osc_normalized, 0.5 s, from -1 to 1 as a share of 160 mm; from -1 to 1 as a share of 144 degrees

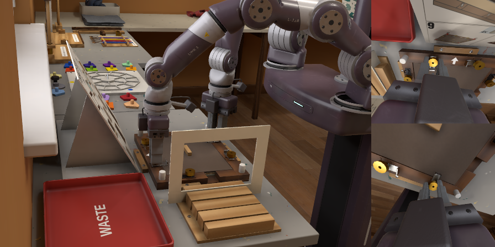R 336 -48 47, 0 0 -100, 56 -83 0, 22. L 550 71 47, -1 0 -100, -11 -99 0, 23. Base. Camera 804 1054 549, -30 -88 -37, -95 29 6

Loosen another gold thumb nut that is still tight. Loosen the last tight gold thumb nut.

[0.000, 0.000, 0.000, 0.004, 0.001, 0.439, 1.00, -0.004, 0.000, 0.001, 0.000, 0.000, 0.440, 1.00, 0.000, 0.000, 0.000]
